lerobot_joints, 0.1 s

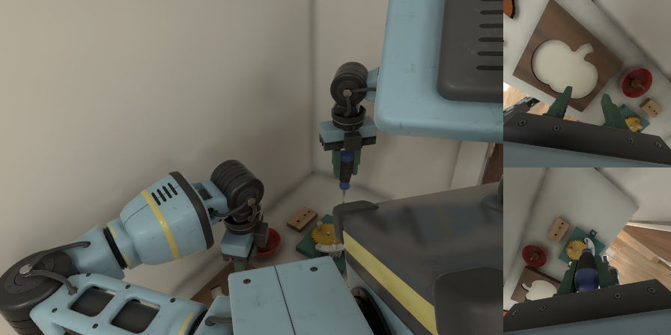R joints 130 4 -100 68 -74 86 65, 557 13 192, 1 0 -100, -4 -100 0, 29. L joints 105 64 -79 131 -99 91 -49, 403 268 118, 9 0 -100, 90 -42 9, 54. Torso joints 406. Base. Camera -118 282 695, 83 -7 -56, -15 -98 -9
{"right_j1.pos": 130.3, "right_j2.pos": 4.0, "right_j3.pos": -100.5, "right_j4.pos": 68.4, "right_j5.pos": -74.3, "right_j6.pos": 86.3, "right_j7.pos": 65.1, "right_grip.pos": 26, "left_j1.pos": 104.6, "left_j2.pos": 63.9, "left_j3.pos": -78.9, "left_j4.pos": 131.0, "left_j5.pos": -98.7, "left_j6.pos": 91.4, "left_j7.pos": -48.6, "left_grip.pos": 49, "t1.pos": 405.9, "forward.pos": 0.0, "left.pos": 0.0, "turn_left.pos": 0.0}

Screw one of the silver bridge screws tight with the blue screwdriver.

{"right_j1.pos": 131.2, "right_j2.pos": 3.3, "right_j3.pos": -102.3, "right_j4.pos": 67.6, "right_j5.pos": -72.7, "right_j6.pos": 85.4, "right_j7.pos": 93.8, "right_grip.pos": 0, "left_j1.pos": 104.6, "left_j2.pos": 63.9, "left_j3.pos": -78.9, "left_j4.pos": 131.0, "left_j5.pos": -98.7, "left_j6.pos": 91.4, "left_j7.pos": -48.6, "left_grip.pos": 49, "t1.pos": 405.8, "forward.pos": 0.1, "left.pos": 0.0, "turn_left.pos": 0.0}
